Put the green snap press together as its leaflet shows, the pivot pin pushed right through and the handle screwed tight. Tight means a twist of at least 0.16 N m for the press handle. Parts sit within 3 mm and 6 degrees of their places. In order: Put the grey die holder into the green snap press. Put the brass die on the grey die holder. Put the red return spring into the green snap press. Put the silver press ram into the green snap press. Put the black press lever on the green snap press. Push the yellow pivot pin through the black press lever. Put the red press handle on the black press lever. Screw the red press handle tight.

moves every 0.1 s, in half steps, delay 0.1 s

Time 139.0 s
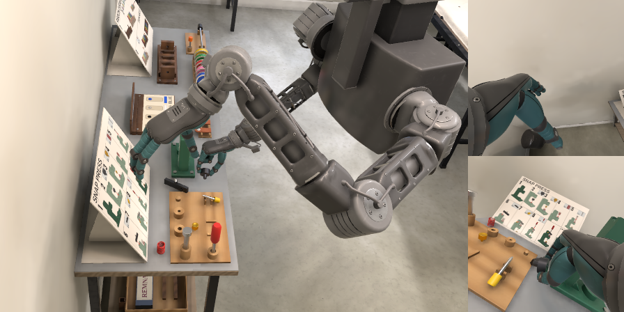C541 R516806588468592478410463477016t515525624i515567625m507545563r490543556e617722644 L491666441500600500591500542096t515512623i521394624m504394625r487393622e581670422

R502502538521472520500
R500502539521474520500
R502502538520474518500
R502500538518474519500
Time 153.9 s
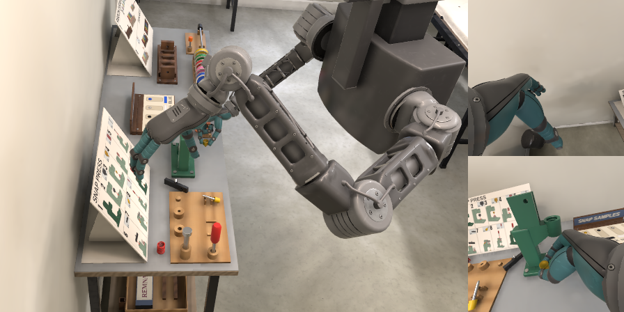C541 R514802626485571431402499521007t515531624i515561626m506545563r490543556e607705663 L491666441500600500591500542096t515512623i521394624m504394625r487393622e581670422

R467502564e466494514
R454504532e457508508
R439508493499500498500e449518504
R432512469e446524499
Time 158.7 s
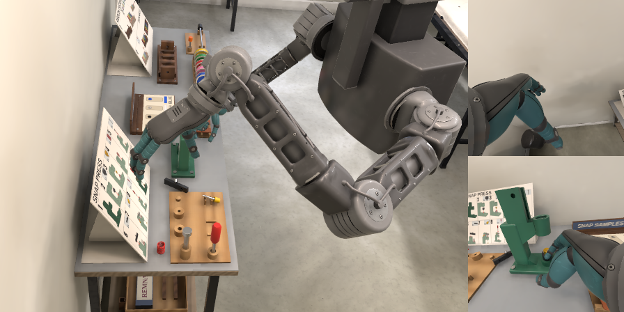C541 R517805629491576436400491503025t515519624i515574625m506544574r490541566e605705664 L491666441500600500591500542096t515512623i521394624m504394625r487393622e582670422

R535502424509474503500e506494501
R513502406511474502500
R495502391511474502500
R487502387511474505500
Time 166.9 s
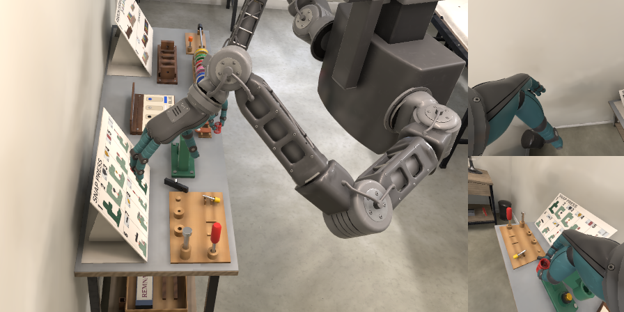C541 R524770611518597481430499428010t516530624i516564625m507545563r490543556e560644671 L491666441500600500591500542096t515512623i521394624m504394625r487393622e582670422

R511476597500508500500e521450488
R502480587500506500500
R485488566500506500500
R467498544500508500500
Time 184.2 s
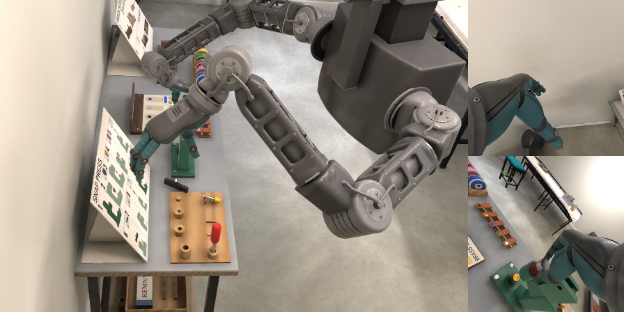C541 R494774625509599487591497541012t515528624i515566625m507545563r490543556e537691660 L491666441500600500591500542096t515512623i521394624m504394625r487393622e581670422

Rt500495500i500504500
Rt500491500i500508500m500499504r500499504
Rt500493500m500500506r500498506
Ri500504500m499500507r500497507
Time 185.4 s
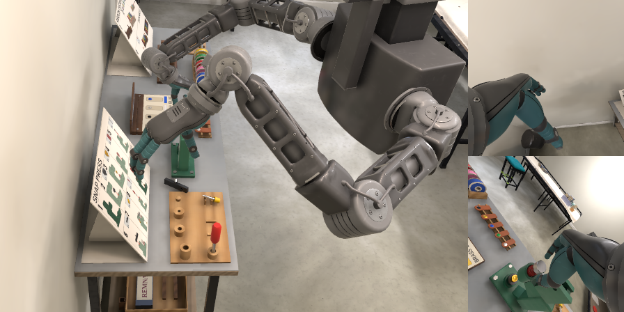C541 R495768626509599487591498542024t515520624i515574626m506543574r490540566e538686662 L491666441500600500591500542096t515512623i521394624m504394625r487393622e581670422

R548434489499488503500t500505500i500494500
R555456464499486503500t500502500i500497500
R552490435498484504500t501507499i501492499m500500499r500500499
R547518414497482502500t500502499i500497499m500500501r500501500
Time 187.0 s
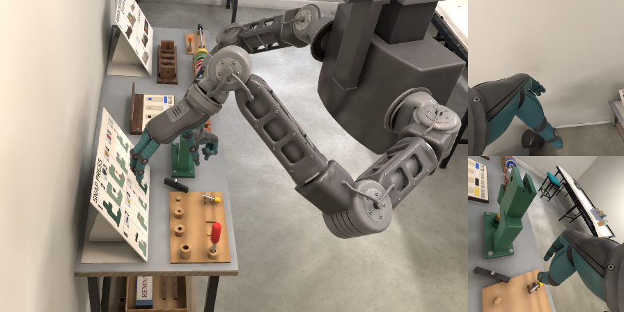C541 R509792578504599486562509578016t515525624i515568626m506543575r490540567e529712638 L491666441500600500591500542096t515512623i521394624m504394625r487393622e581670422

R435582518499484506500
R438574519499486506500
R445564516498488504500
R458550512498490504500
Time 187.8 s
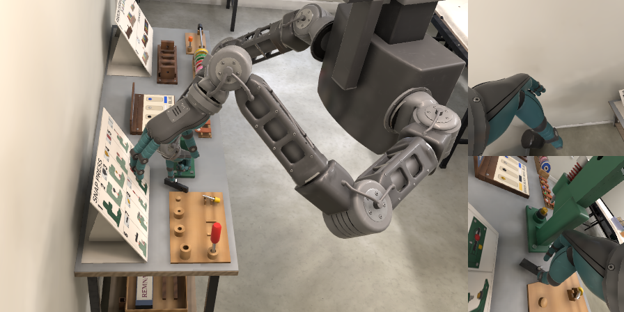C541 R491813583502599485550512586016t515525624i515568626m506543575r490540567e527718628 L491666441500600500591500542096t515512623i521394624m504394625r487393622e581670422

R500502500
hold
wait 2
R502508499
R502518496
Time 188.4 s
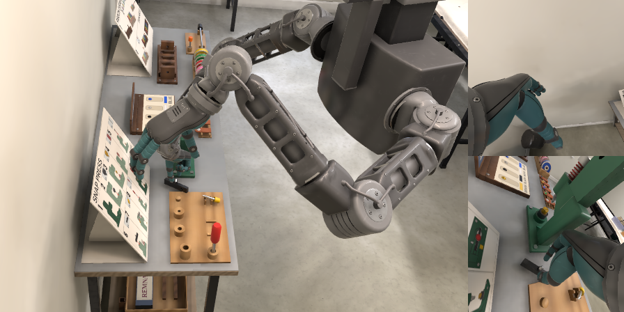C541 R491813583502599485550512586016t515525624i515568626m506543575r490540567e527718628 L491666441500600500591500542096t515512623i521394624m504394625r487393622e581670422

R504526495
R504526495501500502500
R502524496
R502522496t500504500i500493499
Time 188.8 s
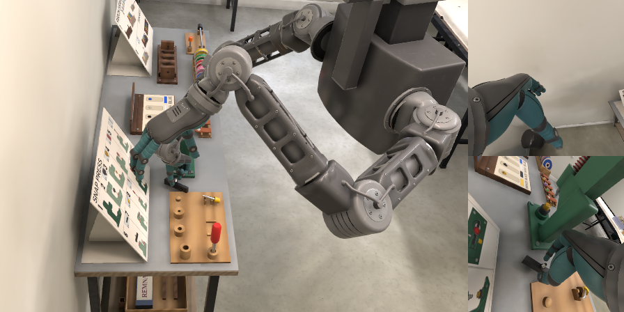C541 R492818582502599485550512586016t515525624i515568626m506543575r490540567e527720625 L491666441500600500591500542096t515512623i521394624m504394625r487393622e581670422

R500518500
R500512500t500504500
Rt500504500i500496500
Ri500497500
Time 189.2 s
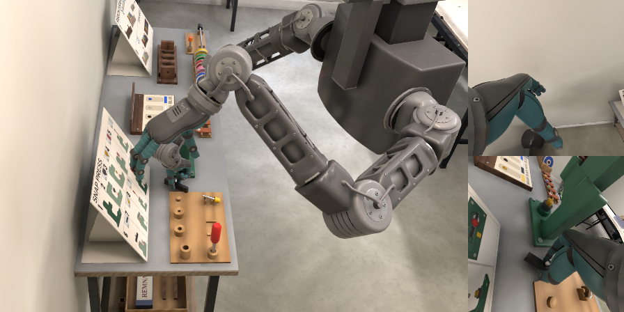C541 R492822582501599485550512586008t515529624i516562625m506543575r490540567e528722623 L491666441500600500591500542096t515512623i521394624m504394625r487393622e581670422

Rt500503500i500497500
R500500500t500504500i501496500
Rt500504500
Rt500504500i501496500
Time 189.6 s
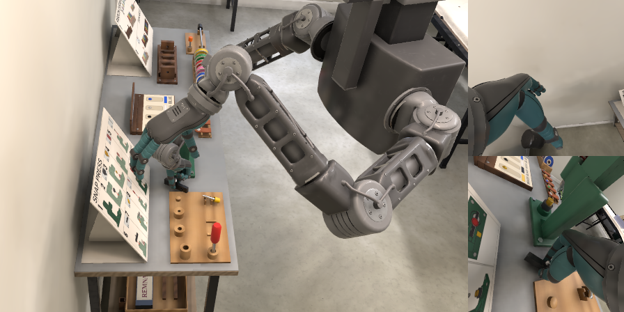C541 R492822582501599485550512586004t515532624i516559625m506543575r490540567e528722623 L491666441500600500591500542096t515512623i521394624m504394625r487393622e581670422

Rt500501499i500498499r500500499
Rt500506498i500493497m500500498r500500498
Rt501511496i502488495m500500497r500500497
Rt501513496i502488496m500500497r500500497
R499498498m500500497r500500497
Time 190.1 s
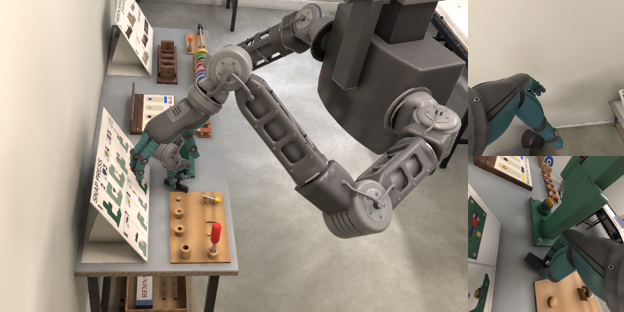C541 R492822582501599485550512586001t515534624i516557625m506543572r490540564e528722623 L491666441500600500591500542096t515512623i521394624m504394625r487393622e581670422

R499492498m500500497r500500497
R500484500m500500497r500500497
R498470501m500500497r500500497
R497456499502502499500
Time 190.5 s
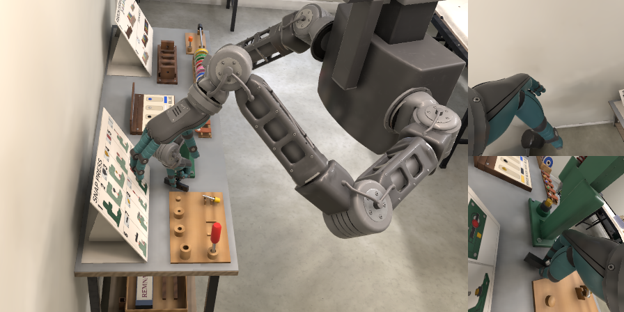C541 R492820582501599485550512586000t515535624i516557625m506544569r490540561e528721624 L491666440500600500591500542096t515512623i521394624m504394625r487393622e581670422

R497436495502508499500m500500497r500501497
R493420490502516499500
R489408491503524498500
R488402494505530497500m500500497r500501498
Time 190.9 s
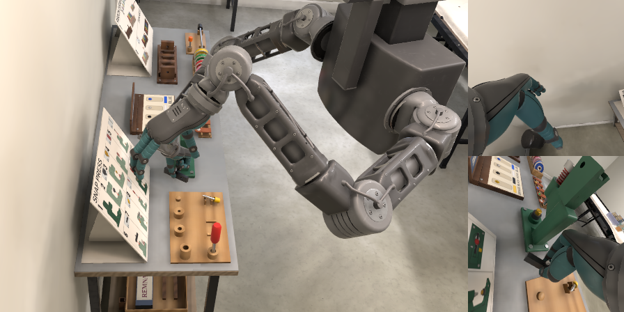C541 R491805580500599486556511582000t515535624i516557625m506544566r490541557e526717628 L491666441500600500591500542096t515512623i521394624m504394625r487393622e581670422

R490400507505534497500
R493404525505534497500e492456537
R495406542505534497500m500501499r500501500e490440548
R496408551505534497500e496434554
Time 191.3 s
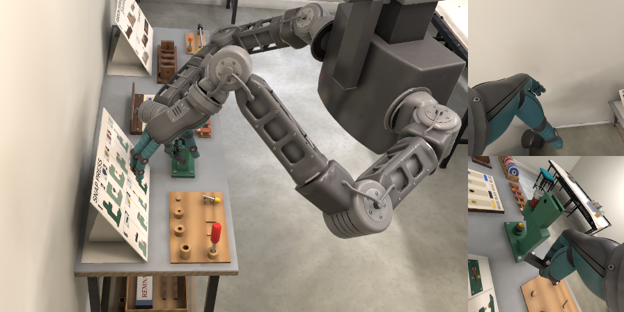C541 R489783585499600491577507564001t515535624i516557625m507544563r490542556e523706637 L491666440500600500591500542096t515512623i521394624m504394625r487393622e581670422

R498410557505534497500e506440554
R498412557505534497500
R501418558505532497500
R502426559505532497500
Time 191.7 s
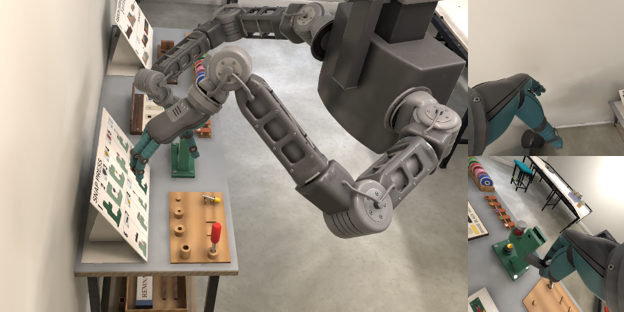C541 R489764597499600494590504543001t515535624i516557625m507545563r490543556e526694648 L491666440500600500591500542096t515512623i521394624m504394625r487393622e582670422

R507448563505532497500
R512472567505530497500
R521494568503528498500
R522510567503526498500
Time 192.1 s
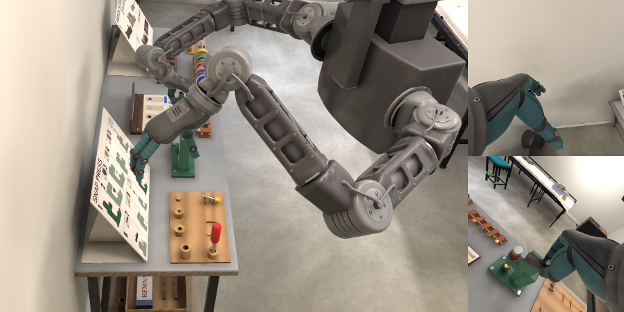C541 R491757611500600498597501523001t515535624i516557625m507545563r490543556e532685658 L491666440500600500591500542096t515512623i521394624m504394625r487393622e581670422

R520516557503520498500
R514514541502514499500
R509508523502508499500
R504502512502504499500
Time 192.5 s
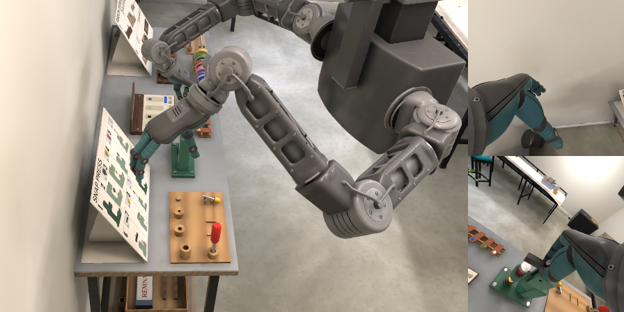C541 R495760620501600499599499511001t515535624i516557625m507545563r490543556e536680662 L491666441500600500591500542096t515512623i521394624m504394625r487393622e581670422

R501500504500502500500
hold
hold
hold
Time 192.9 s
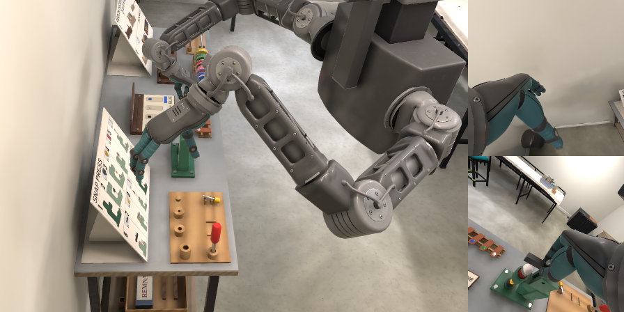C541 R495760621501600499599499510001t515535624i516557625m507545563r490543556e536679662 L491666440500600500591500542096t515512623i521394624m504394625r487393622e581670422

hold
R500502500
R500506500502502499500
R499508503502504496500
R499510503502506496500t503511496
R499510503501506497500
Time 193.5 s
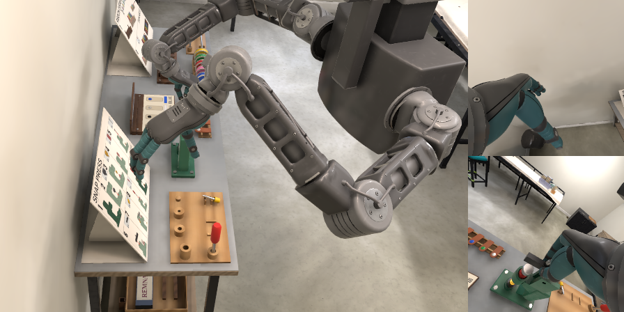C541 R495762621503600500600497508001t515535624i516557625m507545563r490543556e536681661 L491666440500600500591500542096t515512623i521394624m504394625r487393622e581670422

R501510502
R498510501
R498510501
R500510500
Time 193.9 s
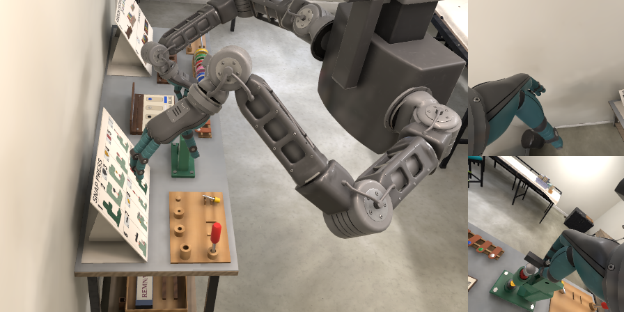C541 R495764621503600500600497506001t516535623i516557625m507545563r490543556e535682661 L491666441500600500591500542096t515512623i521394624m504394625r487393622e581670422

R500512500
R500512500t500511497i502488495
R499512498
R500498500
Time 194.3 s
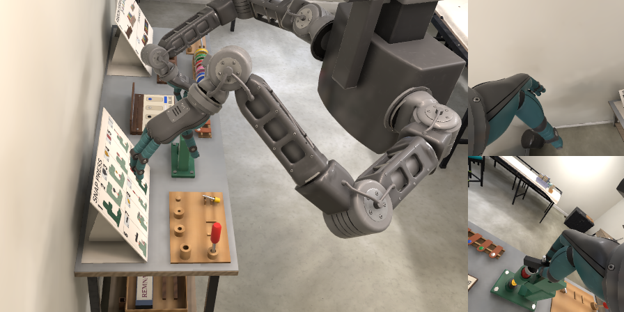C541 R495766622503600500600497506000t517536623i516557625m507545563r490543556e535683661 L491666441500600500591500542096t515512623i521394624m504394625r487393622e581670422

R501498497
hold
hold
hold
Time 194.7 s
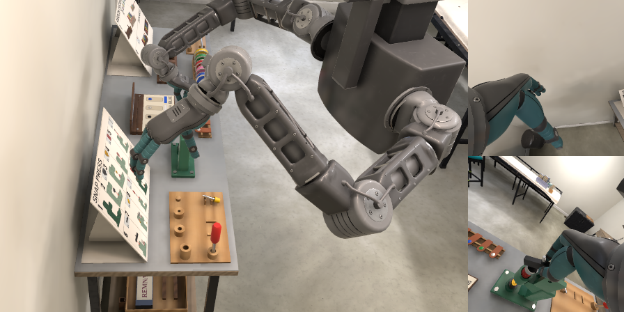C541 R495766622503600500600497506001t517535624i516557625m507545563r490543556e535683661 L491666441500600500591500542096t515512623i521394624m504394625r487393622e581670422

hold
R501494497
R501490497
R500484500
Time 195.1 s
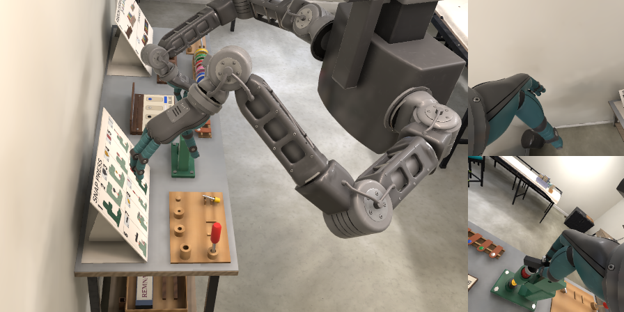C541 R495765621503600500600497506001t516535624i516557625m507545563r490543556e535682661 L491666441500600500591500542096t515512623i521394624m504394625r487393622e581670422

R499480503
R498484501
hold
R500498500
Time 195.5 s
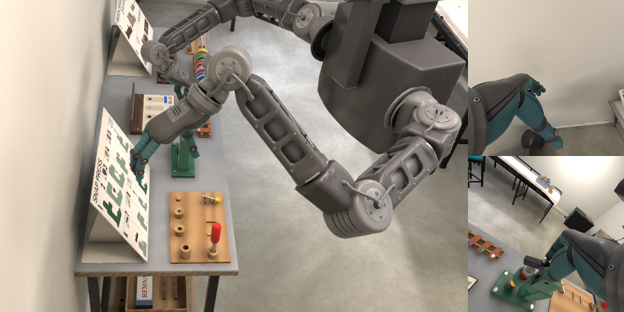C541 R495762621503600500600497507001t516535624i516557625m507545563r490543556e535681661 L491666441500600500591500542096t515512623i521394624m504394625r487393622e581670422

hold
hold
hold
hold
R501500497509500499500
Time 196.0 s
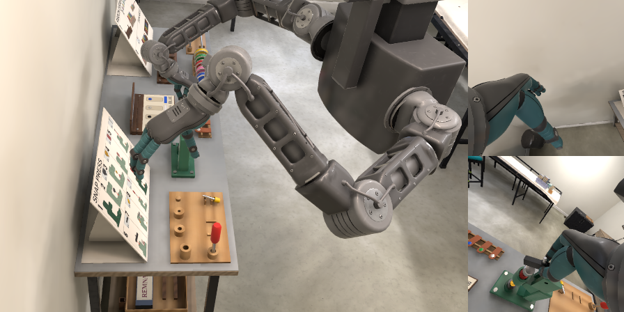C541 R495762621503600500600497506001t516535624i516557625m507545563r490543556e536681661 L491666441500600500591500542096t515512623i521394624m504394625r487393622e581670422

R501502494522498500500
R502502492532498500500
R500504493537498501500
R500504493539496500500
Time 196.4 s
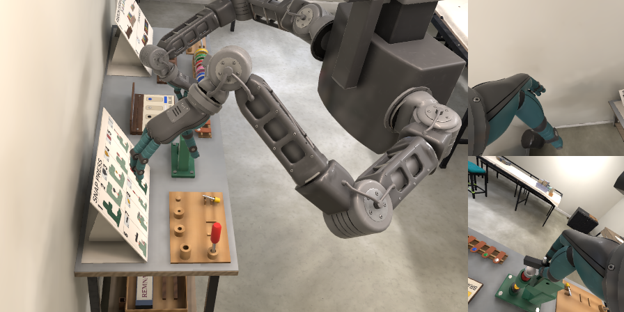C541 R495763621504599514600496507001t516535624i516557625m507545563r490543556e534684659 L491666440500600500591500542096t515512623i521394624m504394625r487393622e581670422

R500504493537496501500
R500506493530498501500
R501506497517500500500
R500508500
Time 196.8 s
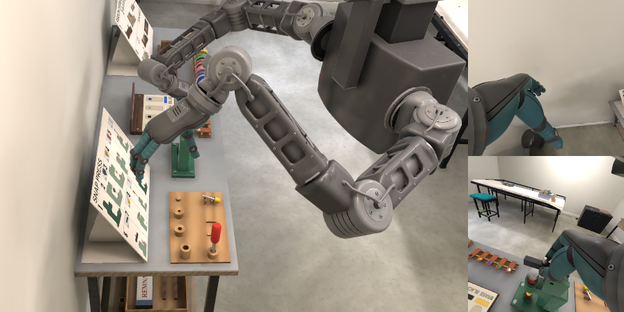C541 R495764620502592538600495508001t516535624i516557625m507545563r490543556e529691653 L491666440500600500591500542096t515512623i521394624m504394625r487393622e581670422

R500510500e495496496
R500512500e492492496
R500512500e493494497
R502498499
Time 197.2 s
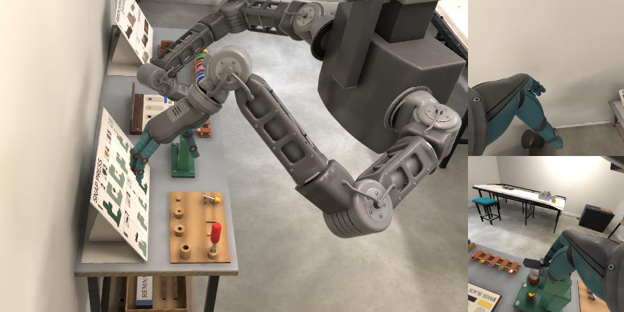C541 R495765621503591541600494507001t515534624i517556624m507545563r490543556e528691652 L491666441500600500591500542096t515512623i521394624m504394625r487393622e582670422

hold
hold
hold
hold
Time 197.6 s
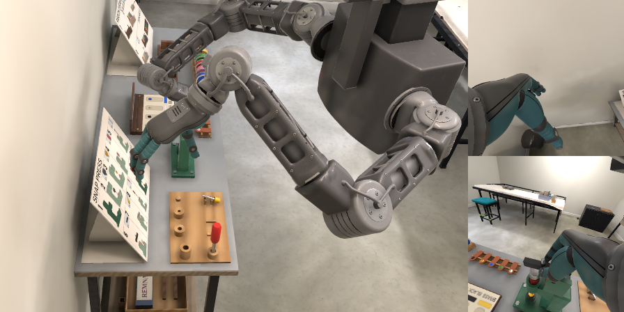C541 R495765620502591541600494507001t515534624i516556624m507545563r490543556e528691652 L491666441500600500591500542096t515512623i521394624m504394625r487393622e581670422

hold
R500500500
R500500500499500503500
R502500499496500508500
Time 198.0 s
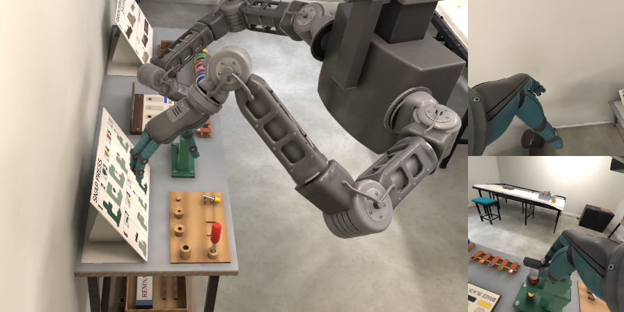C541 R495765620502591540600494507001t515534624i516556624m507545563r490543556e528691652 L491666441500600500591500542096t515512623i521394624m504394625r487393622e581670422

R503500501494502512500
R502502503492502513500
R502502503490502510500
R501500502487502506500
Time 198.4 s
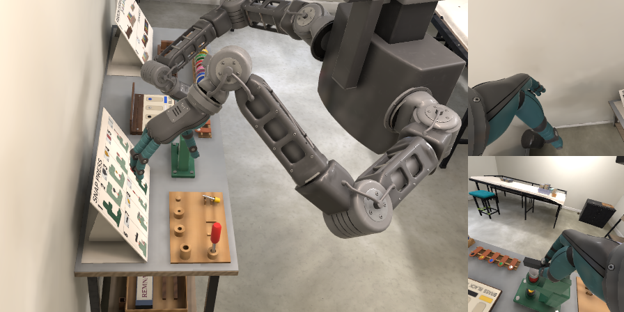C541 R495766620495593536600503506001t515534624i516556624m507545563r490543556e531687656 L491666441500600500591500542096t515512623i521394624m504394625r487393622e581670422

R499500503485500503500
R499500503486500500500
R499500503484500499500
R499500503484500499500
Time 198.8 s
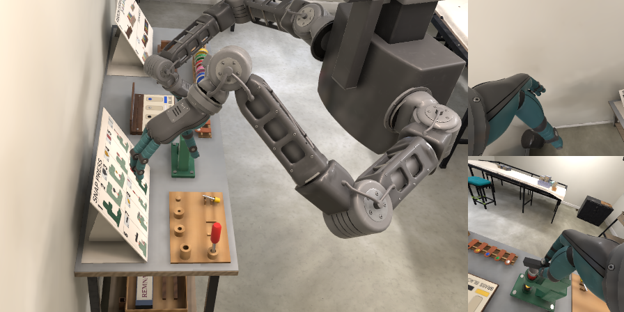C541 R495766620494596528600505506001t515534624i516556624m507545563r490543556e532685658 L491666441500600500591500542096t515512623i521394624m504394625r487393622e581670422

R499500503490500500500
Rt501513496i501490497
R500498500497500499500
hold
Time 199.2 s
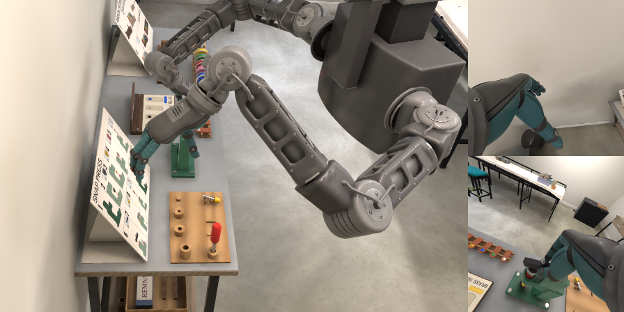C541 R495766620494598520600505505001t515535624i516557625m507545563r490543556e533683659 L491666440500600500591500542096t515512623i521394624m504394625r487393622e581670422

R501498502500500500500
R500500500i502488496
hold
hold
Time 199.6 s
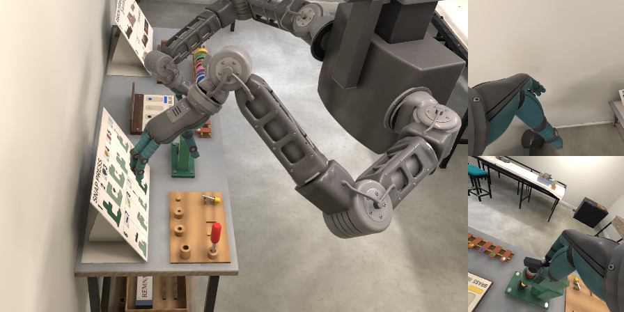C541 R495766621494598520600505505001t515535624i516557625m507545563r490543556e534683659 L491666440500600500591500542096t515512623i521394624m504394625r487393622e581670422

hold
R500500500502498496500
R497500499502498492500
R496502498500498490500
